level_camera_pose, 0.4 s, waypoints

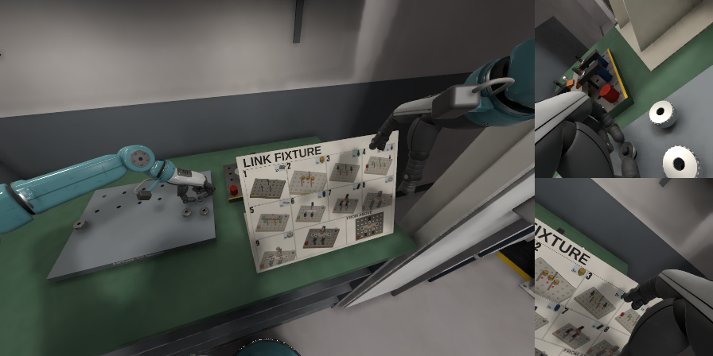R 217 198 245, 0 100 0, 3 0 100, 96, tips 15 -12 123, 21 106 124, 4 106 125. L -227 469 383, 0 100 0, -91 0 -41, 13, tips 17 -27 106, 17 -67 108, 6 -44 74. Base. Camera 496, 0 69 72, 100 0 0
R554550311500600500503500600096t500500500i500500500m500500500 L443617346500600500409500459013t500500500i500500500m500500500 B500500500

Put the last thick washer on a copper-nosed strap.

L443617346500600500409500459006t501496500i501505500
